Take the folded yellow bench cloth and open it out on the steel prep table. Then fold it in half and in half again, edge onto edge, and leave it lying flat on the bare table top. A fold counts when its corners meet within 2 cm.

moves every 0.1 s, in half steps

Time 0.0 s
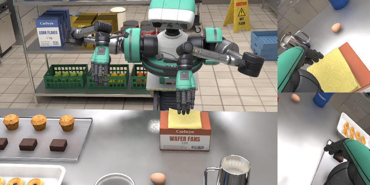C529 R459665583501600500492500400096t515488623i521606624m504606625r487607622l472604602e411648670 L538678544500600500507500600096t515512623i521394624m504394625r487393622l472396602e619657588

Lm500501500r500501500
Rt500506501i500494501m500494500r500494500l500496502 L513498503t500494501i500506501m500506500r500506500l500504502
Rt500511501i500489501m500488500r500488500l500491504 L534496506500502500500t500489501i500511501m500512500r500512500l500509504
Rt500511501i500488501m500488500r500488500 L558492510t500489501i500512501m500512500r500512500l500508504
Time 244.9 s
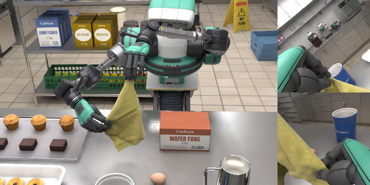C529 R465678512576565503512491401000t515539626i521552626m504549627r487547621l473549609e435678613 L489632514481585451532553579000t514462625i520448626m504449625r488453622l472451609e580630592

R471484482488508528500 L520522470500508502500
R471486482488508528500 L518522471500508502500
R473486482488508528500 L518524471500508500500
R475486481490508527500 L516526471500508500500
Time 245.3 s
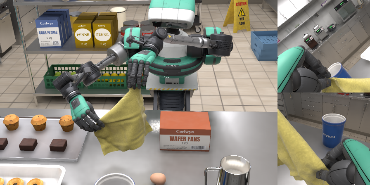C529 R458676508560579493509485402000t515539626i521552626m504549627r487547621l473549609e435673612 L493637508477585452536553577000t514462625i520448626m504449625r488453622l472451609e584635590

R479488481490508527500 L514526472498506500500
R483488480490508527500 L513526470498504500500
R485488481491508529500 L513528470500504500500
R485488481493510529500 L510528473500506500500
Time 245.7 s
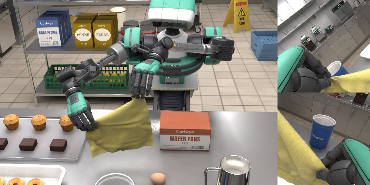C529 R453674503542589485507480402000t515539626i521552626m504549627r487547621l473549609e435670611 L496643502476585453539553575000t514462625i520448626m504449625r488453622l472451609e585639588

R485490481492510527500 L510528473
R487490481492510527500e500482498 L508528473500504500500
R489490480492510527500 L508528473500504500500
R490490484493508522500 L505524478500504500500
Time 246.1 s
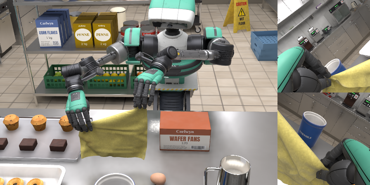C529 R449673499523595478504476403000t515539626i521552626m504549627r487547621l473549609e436666610 L497649496474585454542553574000t514462625i520448626m504449625r488453622l472451609e584643587

R495492489494506516500 L504516484
R497498495 L502508493
hold
hold
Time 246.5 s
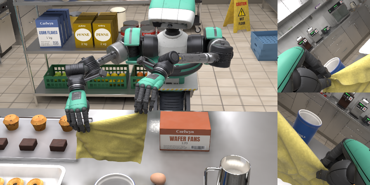C529 R448672497515596475503474404000t515539626i521552626m504549627r487547621l473549609e436665610 L498652493474585454542553574000t514462625i520448626m504449625r488453622l472451609e584645587

hold
R500498500500500502500
hold
hold
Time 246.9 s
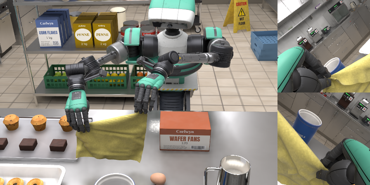C529 R448672497514596475503474403000t515539626i521552626m504549627r487547621l473549609e436665610 L498652493474585454542553574000t514462625i520448626m504449625r488453622l472451609e584645587

hold
hold
hold
hold
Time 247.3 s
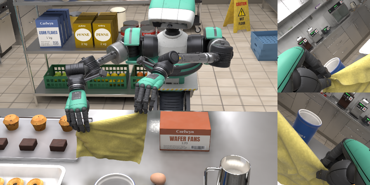C529 R448672497514596475503474403000t515539626i521552626m504549627r487547621l473549609e436665610 L498651494474585454542553574000t514462625i520448626m504449625r488453622l472451609e584645587

hold
hold
hold
hold
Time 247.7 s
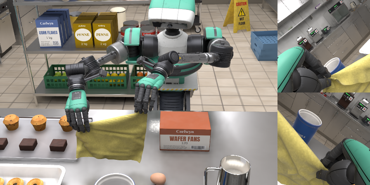C529 R448672497514596475503474403000t515539626i521552626m504549627r487547621l473549609e436665610 L498651493474585454542553574000t514462625i520448626m504449625r488453622l472451609e584645587

hold
hold
hold
hold
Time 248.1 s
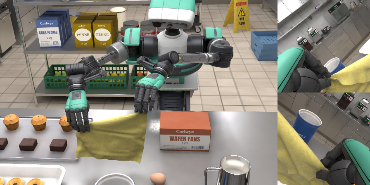C529 R448672497514596475503474403000t515539626i521552626m504549627r487547621l473549609e436665610 L498651493474585454542553574000t514462625i520448626m504449625r488453622l472451609e584645587

hold
R503516503502500500500 L501516504500502500500
R503532505502500501500 L502534510502502500500e517510494
R503550505505498505500 L502552518505502497500e526514496
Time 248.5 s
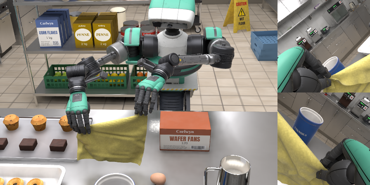C529 R448675498514596476503475403000t515539626i521552626m504549627r487547621l473549609e436667610 L498655494473585455543552573000t514462625i520448626m504449625r488453622l472451609e586646586

R506556507507498504500 L503558530507502496500e532514494
R506556515514498505500 L506550548513500493500e532506496
R506546523520498505500 L505534563518500489500e529496501
R505530530524498504500 L505524571520500489500e525492502
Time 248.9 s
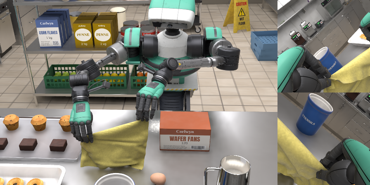C529 R449687501511598485505485401000t515539626i521552626m504549627r487547621l473549609e435670611 L499666504478590462546544577000t514462625i520448626m504450625r488453622l472451609e592647585

R504520534528498505500 L505526571520500489500e519490502
R502514534531498507500 L504532567519500487500
R502514534531498507500 L503536563519500487500
R500518535531496507500 L505542561520500489500
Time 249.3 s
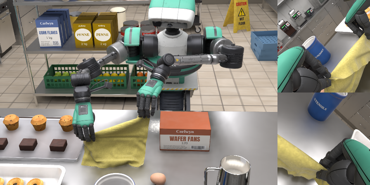C529 R450691509507600507507506400000t515539626i521552626m504549627r487547621l473549609e437667609 L500673519486596475549529582000t514462625i520448626m504450625r488453622l472451609e596646586

R500516535529494507500 L504544559518500489500
R500514535529494507500 L504546557518500489500
R501516537529494507500 L503548555520502489500
R503516538527494510500 L503550553520502489500
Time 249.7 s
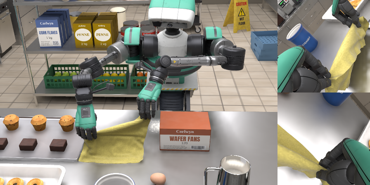C529 R450695517501596528511527404000t515539626i521552626m504549627r487547621l473549609e440665607 L501683531493599488550514585000t514462625i520448626m504450625r488453622l472451609e597648585

R503516536527492510500 L502550551518500489500e498504499
R501514531523492509500 L502542541514500490500
R501508522516494506500 L503530528511500493500
R501502512 L502514516
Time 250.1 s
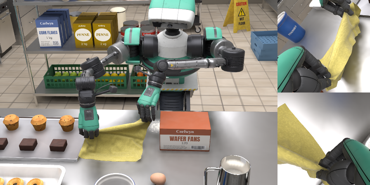C529 R450698524493590542513543411000t515539626i521552626m504549627r487547621l473549609e442665605 L502692540499600499551501586000t514462625i520448626m504450625r488453622l472451609e597650585

L500504508
hold
hold
hold
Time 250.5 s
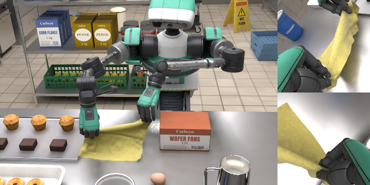C529 R450698525493590543514544411000t515539626i521552626m504549627r487547621l473549609e442665605 L502693541499600500551501586000t514462625i520448626m504450625r488453622l472451609e597650585

hold
hold
hold
R498516500502502500500 L500516498503500497500
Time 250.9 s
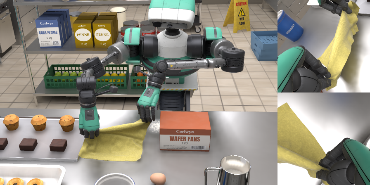C529 R450698525493590543514544411000t515539626i521552626m504549627r487547621l473549609e442665605 L502693541499600500551501586000t514462625i520448626m504450625r488453622l472451609e597650585

R497530497 L498534492507500494500
R497532488 L497540486509500494500
R497524480 L497538478509498494500
R499522478496500499500 L498536476507500494500
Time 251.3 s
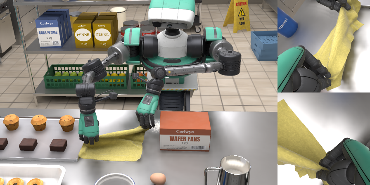C529 R450704522494589544513545412000t515539626i521552626m504549627r487547621l473549609e445666604 L501700539504600506550493586000t514462625i520448626m504450625r488453622l472451609e593653584

R499522478491500498500 L499534478507500496500
R499526480487500499500 L497532480505500497500
R500528482485500498500 L500528482503500497500
R499530488481500497500 L499526488
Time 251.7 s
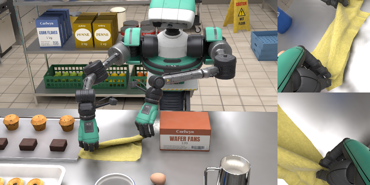C529 R449710517495593537513537408000t515539626i521552626m504549627r487547621l473549609e445669604 L501707534507599510550488585000t514462625i520448626m504450625r488453622l472451609e588657584

R501524496476498496500 L500520492
R500514500483500498500e466516529 L500512498
hold
hold
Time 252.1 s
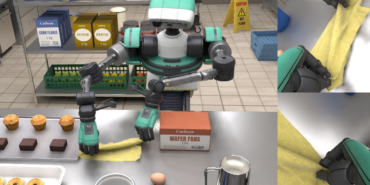C529 R449713516496596526514526404000t515539626i521552626m504549627r487547621l473549609e439673609 L501710533507599510550488585000t514462625i520448626m504450625r488453622l472451609e588659584

hold
hold
L500498500
R501498504 L500496502
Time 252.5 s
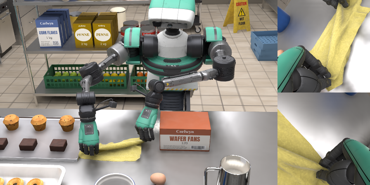C529 R449713516496596526514527405000t515539626i521552626m504549627r487547621l473549609e439673609 L501710533507599510550488585000t514462625i520448626m504450625r488453622l472451609e588659584

R505494513500498498500 L504490509
R508492523 L507482519502498501500e515484501
R507492537 L509478535
R508494548498498500500 L510480547
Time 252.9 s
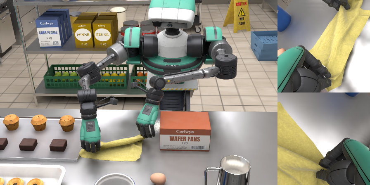C529 R451712521496597526515526405000t515539626i521552626m504549627r487547621l473549609e435674612 L502707537506599511550488586000t514462625i520448626m504450625r488453622l472451609e591656584

R507496554 L508488556
R505498554 L506496556
R505500554500500498500 L506500556
R505500554500498498500 L506500556e519488502
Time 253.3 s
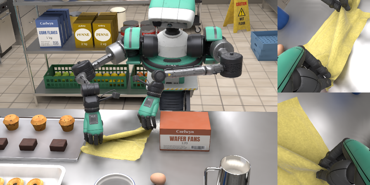C529 R452712532496597524515525404000t515539626i521552626m504549627r487547621l473549609e426676622 L503706549506599511550488586000t514462625i520448626m504450625r488453622l472451609e596655584

R503498555 L506500556
R503500553500498498500 L504504557
R503502553495500497500 L503510555502502500500
R503504553491500498500 L505518552502506500500
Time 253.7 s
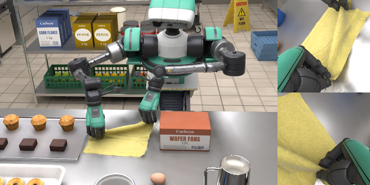C529 R453712543496597522516522404000t515539626i521552626m504549627r487547621l473549609e419676633 L504707561506599511550488586000t514462625i520448626m504450625r488453622l472451609e599654585

R501504545491500498500 L504518542
R501504531495500497500 L503514530500504500500
R500502516498500499500 L501508514
hold
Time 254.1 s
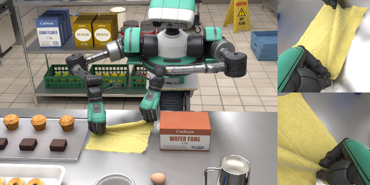C529 R453713550497598517517517403000t515539626i521552626m504549627r487547621l473549609e415674641 L504710567506599510553488584000t514462625i520448626m504450625r488453622l472451609e600655585

L500500500
hold
R500500500498500499500 L500500500
R500506502491506498500 L500510498496506501500
